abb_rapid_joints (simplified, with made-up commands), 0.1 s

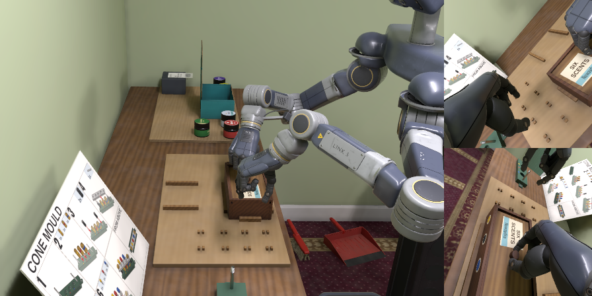R joints 34 55 -70 100 66 -76 -17, 451 -20 85, 2 -1 -100, 34 94 0, 5, tips 15 32 124, 16 59 126, 6 45 64, -10 42 57, -21 41 52. L joints 64 80 -83 118 63 -70 37, 459 191 147, 0 0 -100, -96 30 0, 27, tips 15 -18 125, 15 -76 126, 6 -43 74, -10 -40 66, -21 -39 60. Torso joints 510. Base. Camera 602 1225 755, -5 -91 -42, -100 4 4
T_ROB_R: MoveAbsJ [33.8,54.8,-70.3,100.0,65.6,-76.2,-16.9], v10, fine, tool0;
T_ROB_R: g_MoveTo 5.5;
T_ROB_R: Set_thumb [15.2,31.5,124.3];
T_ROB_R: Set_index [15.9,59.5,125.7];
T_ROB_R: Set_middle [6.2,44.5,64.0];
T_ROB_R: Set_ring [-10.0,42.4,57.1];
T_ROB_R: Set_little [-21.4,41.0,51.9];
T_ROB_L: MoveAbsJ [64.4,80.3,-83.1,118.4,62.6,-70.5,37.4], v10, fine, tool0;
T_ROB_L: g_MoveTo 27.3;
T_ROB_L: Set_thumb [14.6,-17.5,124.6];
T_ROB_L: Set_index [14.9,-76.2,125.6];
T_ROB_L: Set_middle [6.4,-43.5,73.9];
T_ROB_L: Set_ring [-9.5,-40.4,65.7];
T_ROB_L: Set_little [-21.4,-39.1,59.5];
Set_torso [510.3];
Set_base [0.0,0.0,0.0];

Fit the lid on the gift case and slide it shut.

T_ROB_R: MoveAbsJ [33.2,54.9,-70.2,99.8,65.3,-76.0,-16.5], v30, fine, tool0;
T_ROB_R: g_MoveTo 0.0;
T_ROB_R: Set_thumb [16.2,45.0,119.8];
T_ROB_R: Set_index [17.9,47.0,121.2];
T_ROB_R: Set_middle [6.2,44.5,64.1];
T_ROB_R: Set_ring [-10.2,42.1,57.2];
T_ROB_R: Set_little [-21.4,42.0,51.0];
T_ROB_L: MoveAbsJ [64.4,80.3,-83.1,118.3,62.6,-70.4,37.4], v10, fine, tool0;
T_ROB_L: g_MoveTo 27.4;
T_ROB_L: Set_thumb [14.8,-17.0,124.6];
T_ROB_L: Set_index [15.0,-76.9,125.6];
T_ROB_L: Set_middle [6.4,-43.7,73.3];
T_ROB_L: Set_ring [-9.5,-40.5,65.8];
T_ROB_L: Set_little [-21.2,-39.0,59.6];
Set_base [0.0,-0.1,0.0];
